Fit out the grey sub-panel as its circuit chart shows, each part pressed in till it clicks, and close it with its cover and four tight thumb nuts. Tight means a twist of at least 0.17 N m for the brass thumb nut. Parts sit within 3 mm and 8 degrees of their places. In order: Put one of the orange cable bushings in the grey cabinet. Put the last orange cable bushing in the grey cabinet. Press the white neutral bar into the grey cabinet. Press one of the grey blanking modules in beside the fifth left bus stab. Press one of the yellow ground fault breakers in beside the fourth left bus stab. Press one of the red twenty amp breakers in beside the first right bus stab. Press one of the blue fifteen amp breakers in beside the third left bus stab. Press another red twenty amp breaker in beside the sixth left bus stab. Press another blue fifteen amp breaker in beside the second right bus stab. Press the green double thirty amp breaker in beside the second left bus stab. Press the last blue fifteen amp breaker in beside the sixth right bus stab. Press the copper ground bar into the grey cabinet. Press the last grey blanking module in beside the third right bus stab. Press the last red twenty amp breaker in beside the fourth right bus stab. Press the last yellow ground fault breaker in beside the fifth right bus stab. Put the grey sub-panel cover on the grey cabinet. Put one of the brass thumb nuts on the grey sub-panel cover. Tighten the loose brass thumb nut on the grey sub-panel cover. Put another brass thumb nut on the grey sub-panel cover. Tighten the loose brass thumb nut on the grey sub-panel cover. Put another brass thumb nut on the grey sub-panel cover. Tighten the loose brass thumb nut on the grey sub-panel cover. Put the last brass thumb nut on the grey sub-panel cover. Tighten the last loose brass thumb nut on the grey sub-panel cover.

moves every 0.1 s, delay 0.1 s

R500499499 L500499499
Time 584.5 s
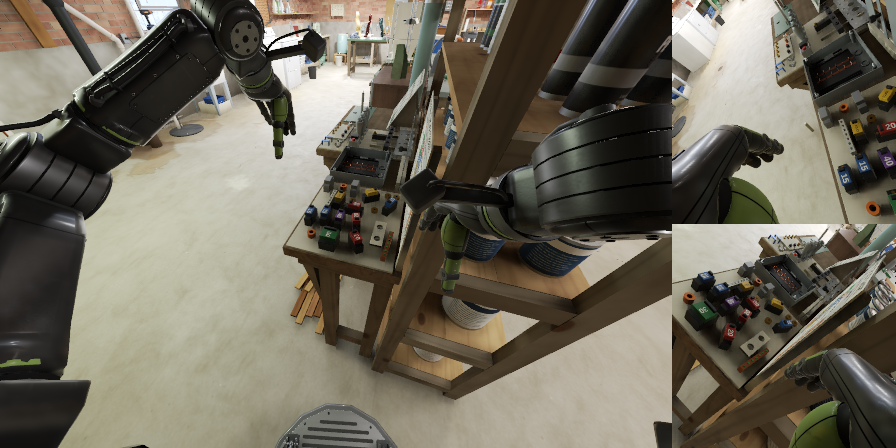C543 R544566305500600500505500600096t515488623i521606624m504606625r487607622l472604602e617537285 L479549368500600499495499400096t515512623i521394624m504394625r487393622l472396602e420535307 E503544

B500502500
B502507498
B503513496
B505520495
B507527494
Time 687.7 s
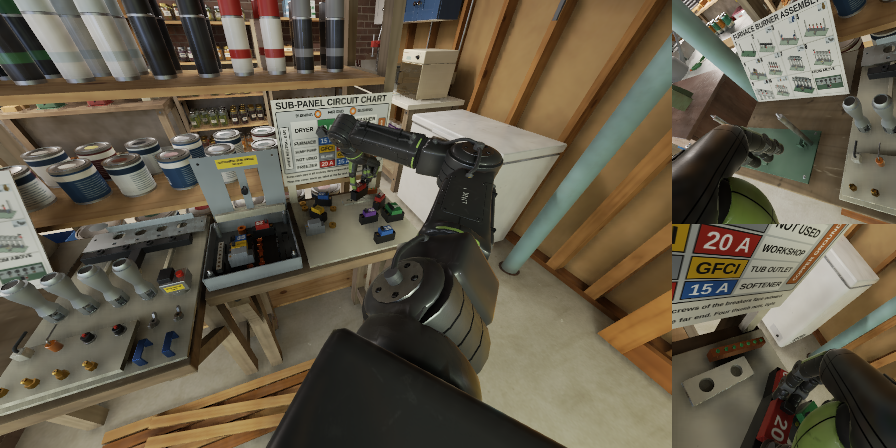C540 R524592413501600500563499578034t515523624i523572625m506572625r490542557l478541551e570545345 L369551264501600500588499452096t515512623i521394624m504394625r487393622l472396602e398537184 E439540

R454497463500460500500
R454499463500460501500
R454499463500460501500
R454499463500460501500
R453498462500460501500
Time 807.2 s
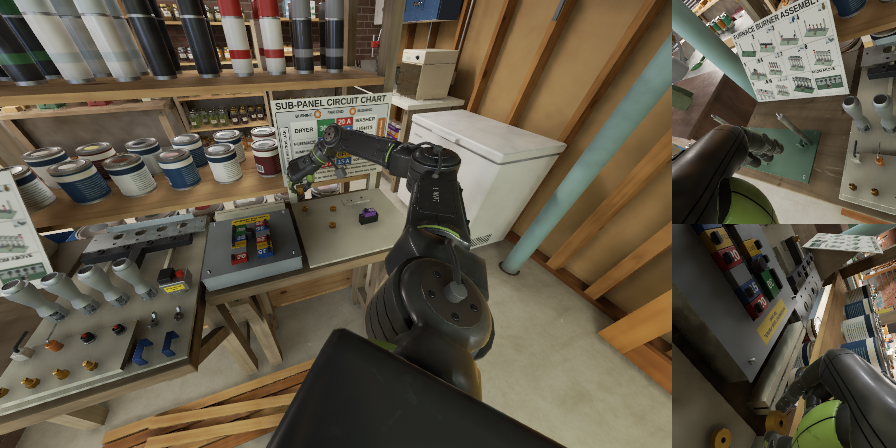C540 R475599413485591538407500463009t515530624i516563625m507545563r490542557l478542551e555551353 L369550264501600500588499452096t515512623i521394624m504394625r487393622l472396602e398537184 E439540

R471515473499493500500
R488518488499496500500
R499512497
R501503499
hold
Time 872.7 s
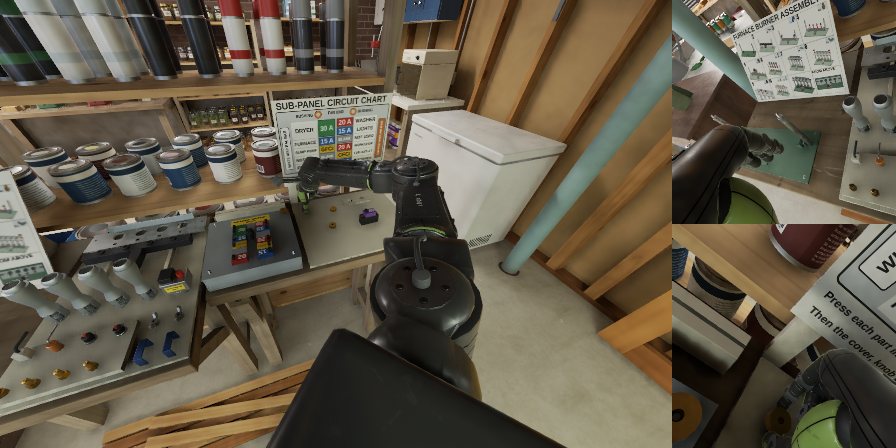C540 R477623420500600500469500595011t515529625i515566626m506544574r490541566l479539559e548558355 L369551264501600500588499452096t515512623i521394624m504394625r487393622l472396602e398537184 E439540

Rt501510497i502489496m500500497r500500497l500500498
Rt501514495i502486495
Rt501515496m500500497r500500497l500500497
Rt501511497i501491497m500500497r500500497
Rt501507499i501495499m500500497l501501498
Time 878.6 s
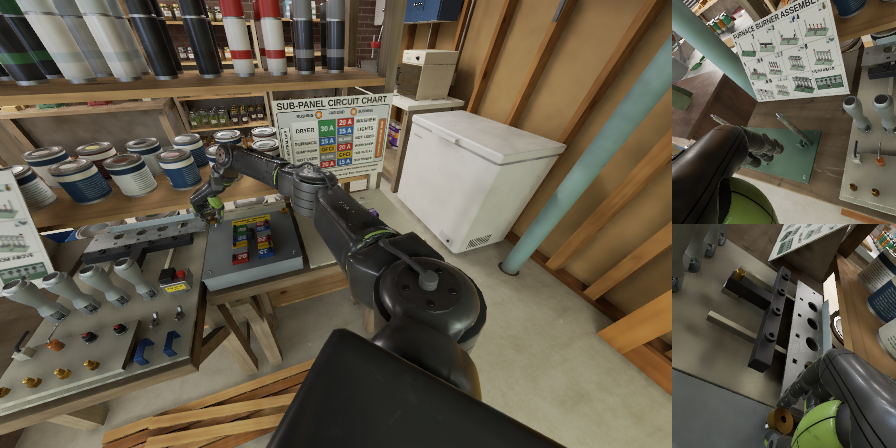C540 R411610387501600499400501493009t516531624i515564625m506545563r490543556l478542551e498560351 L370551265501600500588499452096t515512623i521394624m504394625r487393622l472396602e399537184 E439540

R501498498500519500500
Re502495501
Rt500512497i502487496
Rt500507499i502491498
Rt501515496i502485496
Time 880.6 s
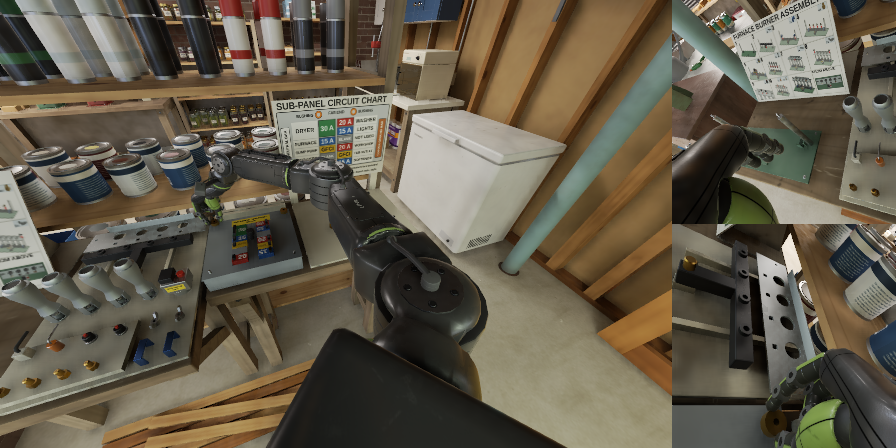C540 R411610387500600499402500521004t505534624i526560626m506545569r490542562l478541556e504558353 L370551265501600500588499452096t515512623i521394624m504394625r487393622l472396602e399537184 E439540

Rt513514495i495488495m500500501
Ri496487495
Rt511517494
hold
Rt502499499i498503500
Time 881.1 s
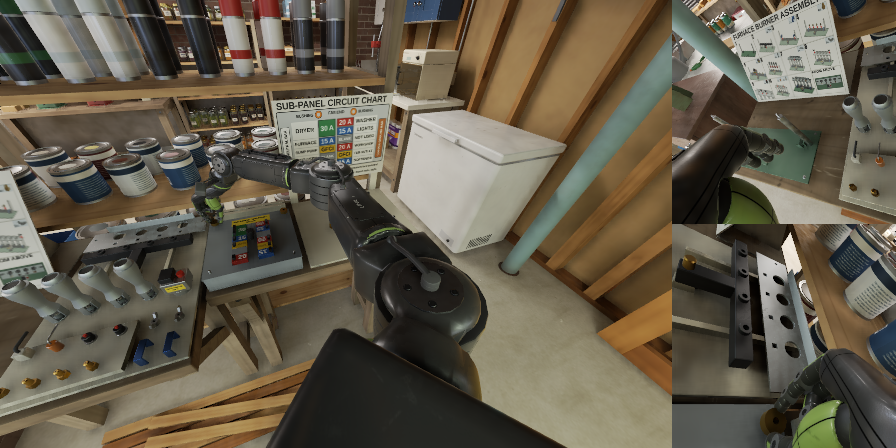C540 R411610387500600499402500521009t513530624i517563625m506545569r490542562l478541556e504558353 L370551265501600500588499452096t515512623i521394624m504394625r487393622l472396602e398537184 E439540

Rt501496499i499506500
Rt499496500i500505500
Rt495499500i506503500
Rt489502500i511498500
Rt486506500i513494500
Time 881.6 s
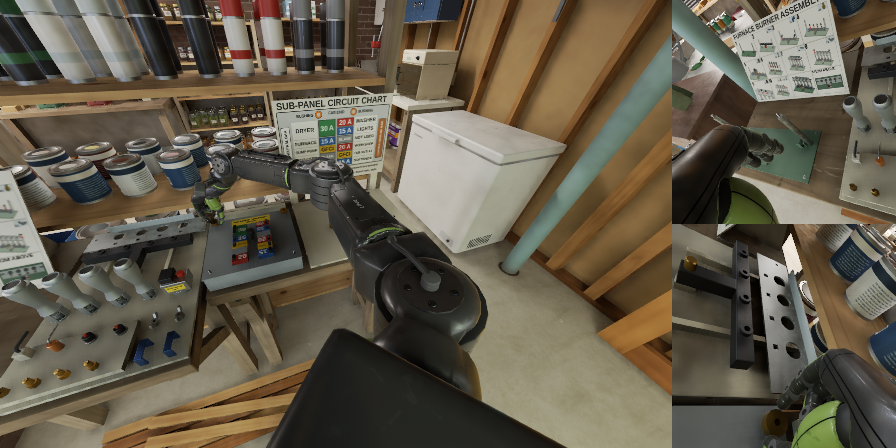C540 R411610386500600499402500520016t513526624i517568625m506545570r490542562l478541556e504559353 L370551264501600500588499452096t515512623i521394624m504394625r487393622l472396602e398537184 E439540

R501499499t490508500i509493500
Rt498510500i502491499
Rt507513499i495488498
Rt512514498i493485496
Rt513509499i494489497
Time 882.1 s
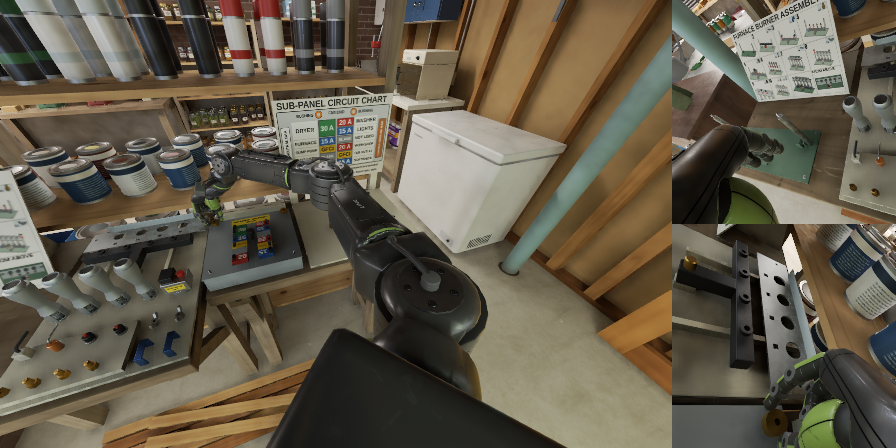C540 R411610387500600499402500521001t501536624i529559625m506545570r490542562l478541556e504559353 L370551265501600500588499452096t515512623i521394624m504394625r487393622l472396602e398537184 E439540

Ri495490496
Rt513509497i494489495
Rt512511497i494489495
Rt513512496i494488495
Ri494487495
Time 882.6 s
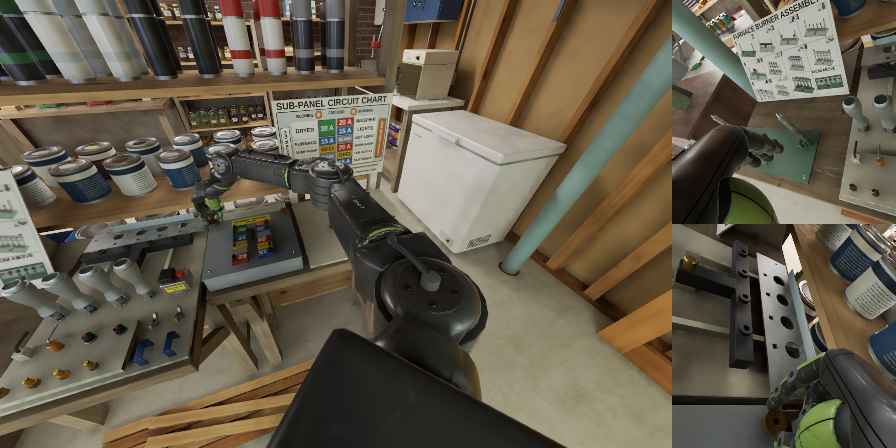C540 R411610387500600499402500521005t506533625i525561626m506545570r490542562l478541556e504559353 L370551265501600500588499452096t515512623i521394624m504394625r487393622l472396602e399537184 E439540

Rt512515495
Rt511516494i497486495
Ri499486495
Rt503500499i498502500
Rt501497499i498505500
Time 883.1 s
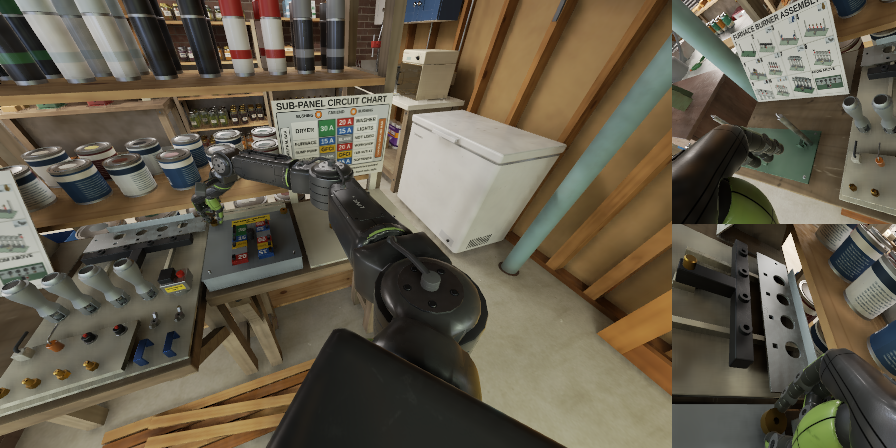C540 R411610387500600499402500521009t515530625i516563626m506545570r490542562l478541556e504559353 L370551265501600500588499452096t515512623i521394624m504394625r487393622l472396602e398537184 E439540

Rt500496500i499505500
Rt497498500i503503500
Rt491501500i509500500
Rt486505500i513496500
Rt487507500i512494500
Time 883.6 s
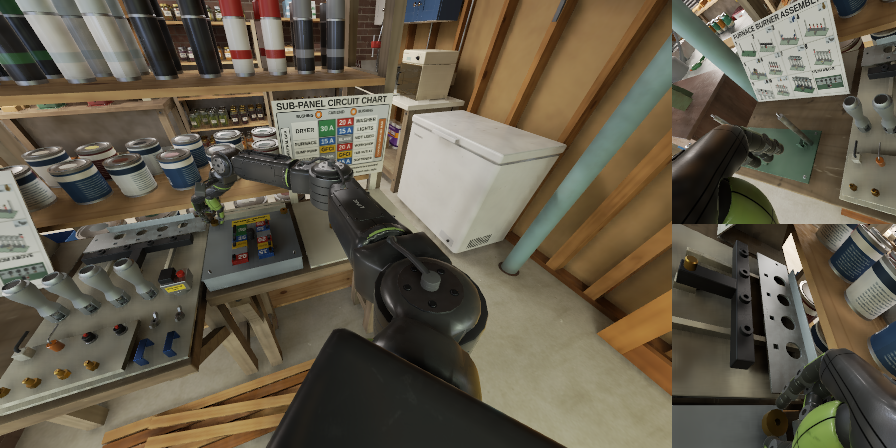C540 R411610387500600499402500521015t511526624i519568626m506545570r490542562l478541556e504559353 L370551265501600500588499452096t515512623i521394624m504394625r487393622l472396602e399537184 E439540

Rt495508499i506492499
Rt505511499i498489498
Rt511514498i493485496
Rt513510499
Ri494489496
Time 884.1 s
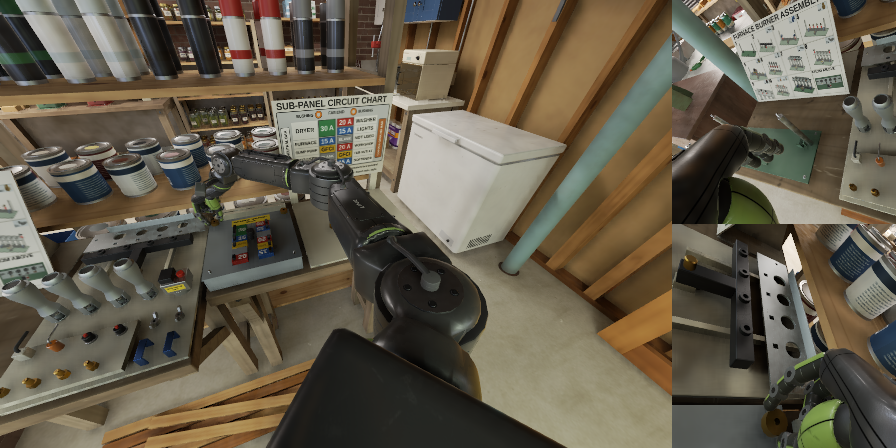C540 R411610387500600499402500521001t502536624i529558625m506545570r490542562l478541556e504559353 L370551265501600500588499452096t515512623i521394624m504394625r487393622l472396602e398537184 E439540

Rt512510498
Rt512511497i493489495
Rt513512496
Rt514513496i494488495
Rt513514495i495487495
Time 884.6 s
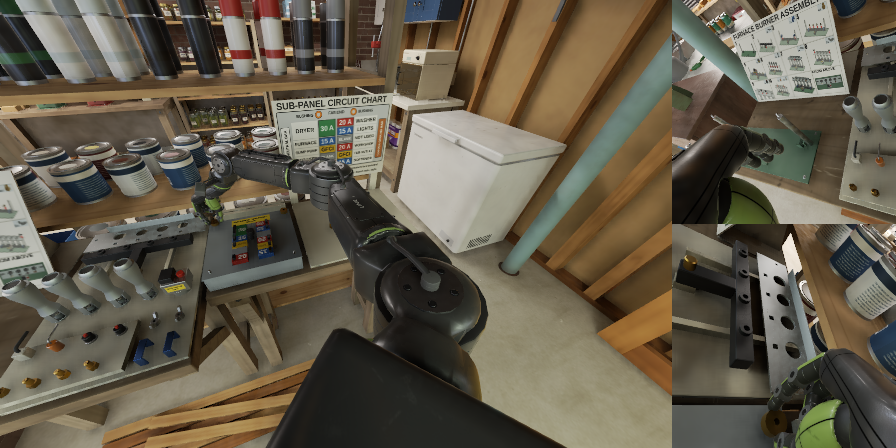C540 R411610387500600499402500521005t506533624i524561626m506545570r490542562l478541556e504559353 L370551265501600500588499452096t515512623i521394624m504394625r487393622l472396602e399537184 E439540

Rt512515495i496486495
Ri497486495
Rt505500500i497501500
Rt503498500i498503500
Rt502496499i500505500
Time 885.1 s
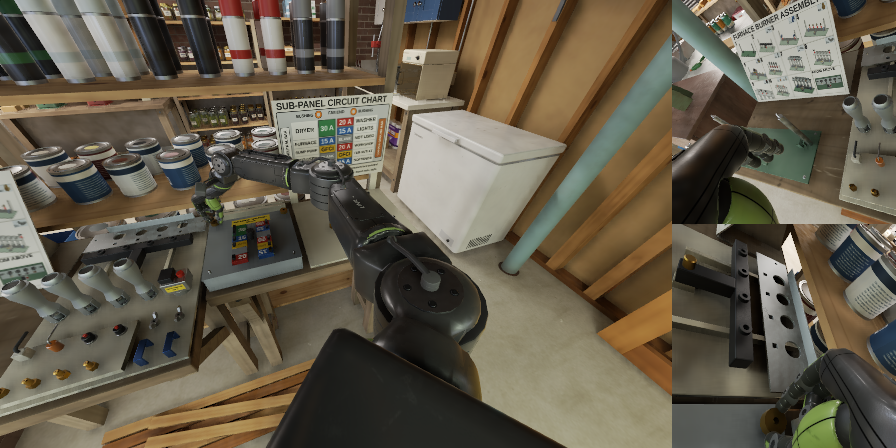C540 R411610387500600499402500521010t514530625i516564626m506545570r490542562l478541556e504559353 L370551264501600500588499452096t515512623i521394624m504394625r487393622l472396602e398537184 E439540

Rt500497499i502504499
Rt494499500i507502500
Rt487503500i511498500
Rt486507500i513494500
Rt491508500i508493500
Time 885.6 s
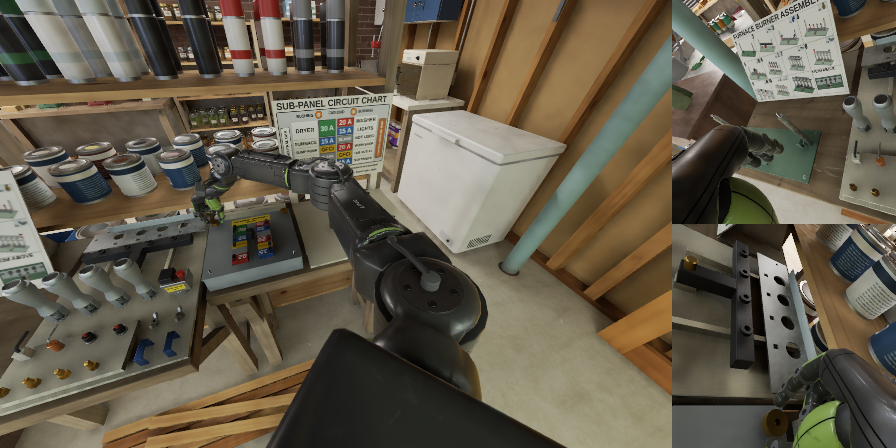C540 R411610386500600499402500520015t509526624i522568626m506545570r490542562l478541556e504559353 L370551265501600500588499452096t515512623i521394624m504394625r487393622l472396602e399537184 E439540

Rt501510500i501490499
Rt508513499i494487497
Rt511514497i492485495
Rt512509498i494489496
Rt513509498i495490496
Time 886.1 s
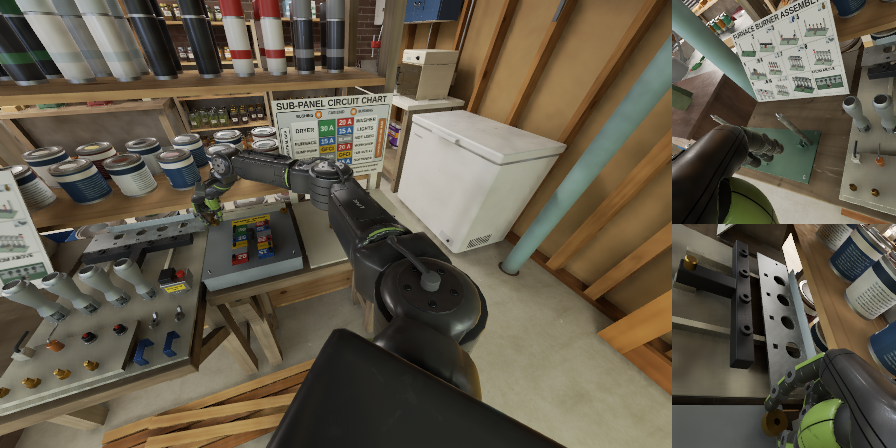C540 R411610386500600499402500520000t502536624i527558625m506545570r490542562l478541556e504559353 L370551265501600500588499452096t515512623i521394624m504394625r487393622l472396602e398537184 E439540

Rt513510498i495490496
Rt512511497i494489496
Rt512512496i494488495
Rt512514495i495487495
Rt512515495i496487495
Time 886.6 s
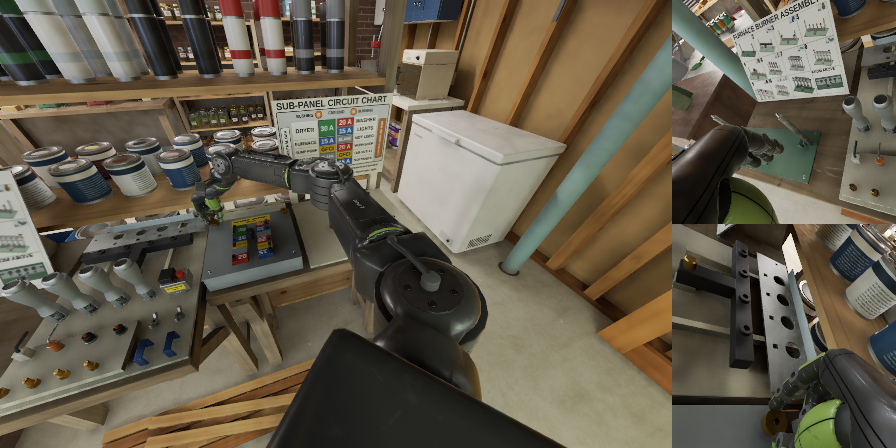C540 R411610387500600499402500520006t508532625i522561626m506545570r490542562l478541556e504559353 L370551265501600500588499452096t515512623i521394624m504394625r487393622l472396602e399537184 E439540

Rt510516494i497486495
Rt509517494
Rt502500499i498502500
Rt500497500i499505500
Rt499497500i500506500
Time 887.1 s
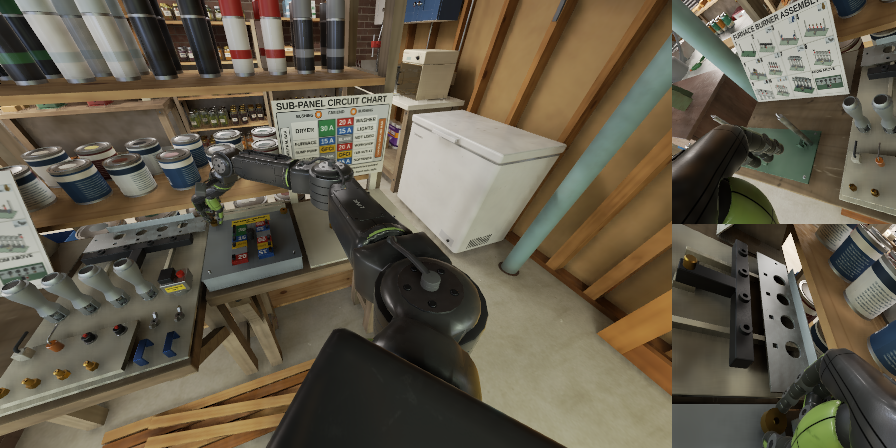C540 R411611387500600499402500521010t516529624i515563626m506545570r490542562l478541556e504559353 L370551264501600500588499452096t515512623i521394624m504394625r487393622l472396602e398537184 E439540

Rt496498500i505503500
Rt489501500i510499500
Rt486505500i513495500
Rt488507500i511494500
Rt497509499i504492499
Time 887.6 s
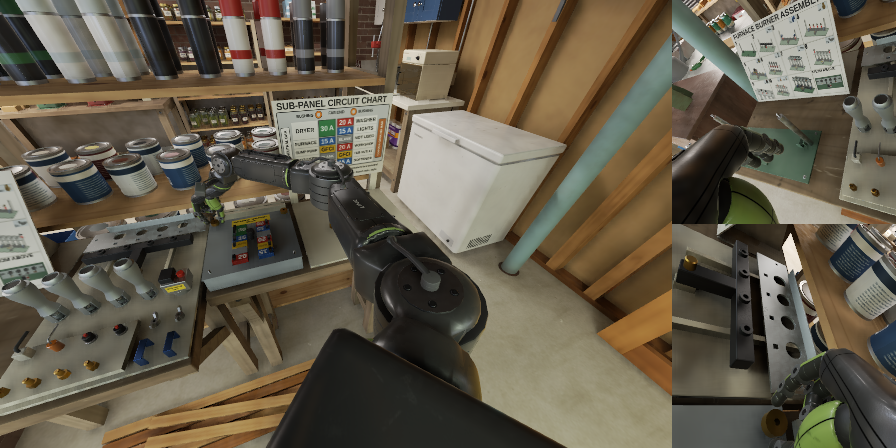C540 R411610387500600499402500521013t505528625i525566626m506545570r490542562l478541556e504559353 L370551265501600500588499452096t515512623i521394624m504394625r487393622l472396602e399537184 E439540

Rt506512498i496488497
Rt511515498i492485496
Rt513510499i494489497
hold
Rt513509498i495489496
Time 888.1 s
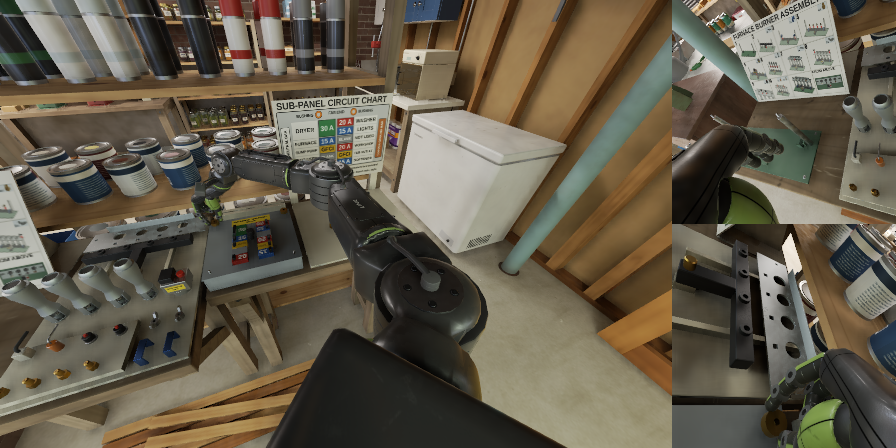C540 R411610387500600499402500521001t503536624i527559626m506545570r490542562l478541556e504559353 L370551265501600500588499452096t515512623i521394624m504394625r487393622l472396602e399537184 E439540

Rt513510497i494489495
Rt513511496i493488494
Rt513512495
Rt513514495i496487495
Ri497486495
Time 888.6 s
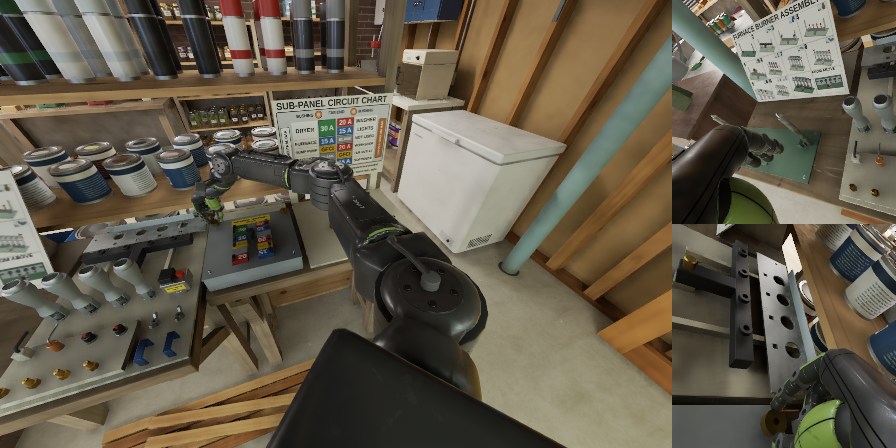C540 R411610387500600499402500520007t508532624i521562625m506545570r490542562l478541556e504559353 L370551264501600500588499452096t515512623i521394624m504394625r487393622l472396602e399537184 E439540

hold
Rt504499500i497501500
Rt503497500i498504500
Rt502496500i499505500
Rt499497500i502504500
